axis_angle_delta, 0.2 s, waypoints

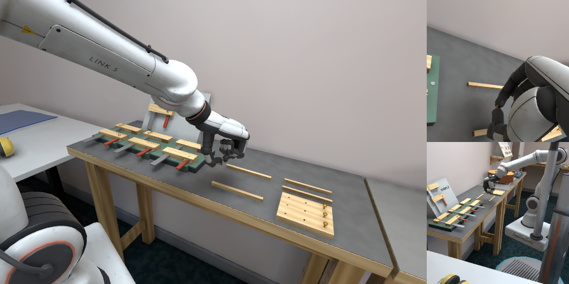R 505 23 71, 10 -4 -99, 97 -21 11, 0, tips 24 54 153, 26 79 156, 10 64 89, -14 60 79, -31 60 72. Base. Camera 95 -330 392, 65 63 -42, 72 -69 6

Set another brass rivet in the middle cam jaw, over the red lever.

position: -1.4 5.1 -0.2; rotation: 0.77 0.46 0.45 0.5; thumb: 0.1 0.7 -0.3; index: 0.1 -0.6 -0.4; middle: 0.0 0.0 0.0; ring: 0.0 0.0 0.0; little: 0.1 -0.1 0.1
base: 0.0 0.0 0.0
